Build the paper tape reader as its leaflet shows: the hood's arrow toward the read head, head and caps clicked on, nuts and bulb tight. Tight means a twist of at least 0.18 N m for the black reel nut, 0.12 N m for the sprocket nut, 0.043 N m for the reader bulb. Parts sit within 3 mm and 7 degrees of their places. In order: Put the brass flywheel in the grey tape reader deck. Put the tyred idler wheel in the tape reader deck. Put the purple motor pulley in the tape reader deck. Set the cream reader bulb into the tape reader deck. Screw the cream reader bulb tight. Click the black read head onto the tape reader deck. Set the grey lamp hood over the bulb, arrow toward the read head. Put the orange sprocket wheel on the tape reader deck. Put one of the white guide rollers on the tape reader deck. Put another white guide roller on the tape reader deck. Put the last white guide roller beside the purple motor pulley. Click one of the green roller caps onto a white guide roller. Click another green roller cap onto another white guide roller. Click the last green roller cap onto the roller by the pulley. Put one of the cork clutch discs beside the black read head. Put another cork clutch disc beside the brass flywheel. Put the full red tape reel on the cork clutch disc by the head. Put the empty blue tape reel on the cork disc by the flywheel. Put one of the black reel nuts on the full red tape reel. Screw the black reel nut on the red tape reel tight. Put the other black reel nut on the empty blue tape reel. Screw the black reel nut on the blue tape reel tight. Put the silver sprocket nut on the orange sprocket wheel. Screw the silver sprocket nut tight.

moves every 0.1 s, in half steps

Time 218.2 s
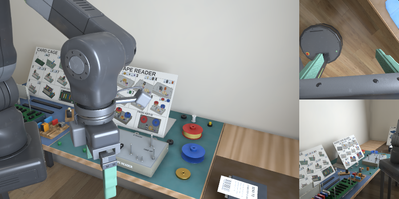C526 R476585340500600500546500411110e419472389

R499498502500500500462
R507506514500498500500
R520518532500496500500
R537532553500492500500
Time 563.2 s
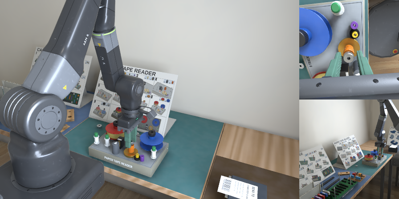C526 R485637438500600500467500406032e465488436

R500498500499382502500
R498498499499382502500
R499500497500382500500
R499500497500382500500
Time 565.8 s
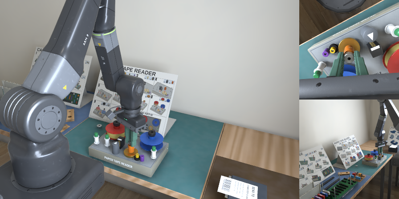C526 R486637438500600500430500572021e465488436

R499500497500592500500
R499500497500610500500
R499500497500612500500
R499500497500612500500
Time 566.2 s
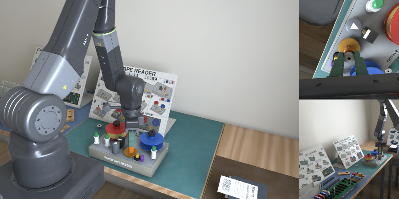C526 R485637438500600500497500600021e465488436

R499500497500612500500
R499500497500612500500
R499500497498612499500
R499500497498612499500
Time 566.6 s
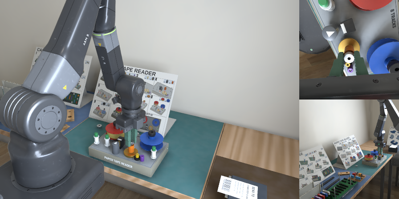C526 R486637438500600500564500577021e465488436

R499500497500612500500
R499500497500612500500
R499500497500612500500
R499500497500612500500
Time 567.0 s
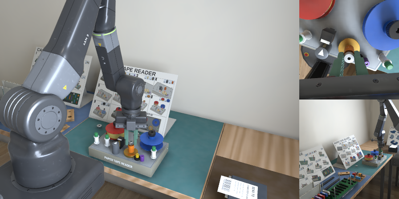C526 R486637438500600500600500494021e465488436

R499500497498612499500
R499500497498612499500
R497500497500612500500
R497500497500612500500
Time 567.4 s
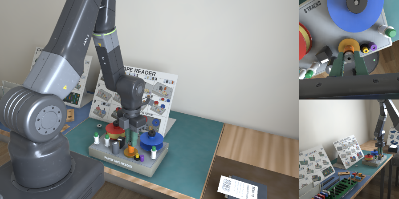C526 R486637438500600500563500422021e465488436

R497500497500610500500
R497500497500610500500
R497500497500612500500
R497500497500612500500
